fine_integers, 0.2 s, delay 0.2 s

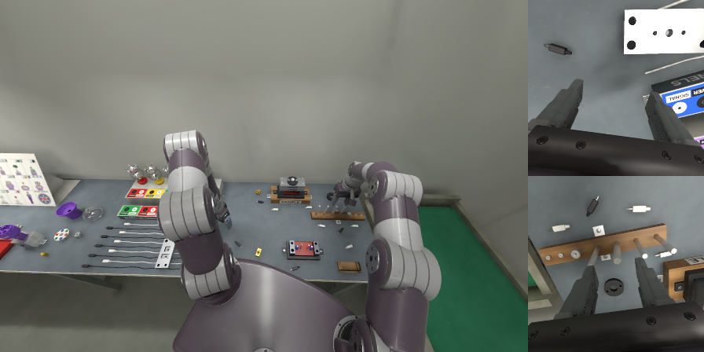R 576 -124 149, 0 0 -100, -36 93 0, 50. L 286 367 93, 0 -1 -100, 13 99 -1, 84. Base. Camera 15 32 869, 60 26 -76, 39 -92 0
57554,-12407,14870,-5743,30867,57,5038,28631,36726,9258,2035,31339,-100,8379,0,0,0

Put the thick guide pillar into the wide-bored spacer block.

57565,-12400,14848,-5741,30866,59,5038,19743,45502,8334,-2237,31363,26,8379,2,-9,-4
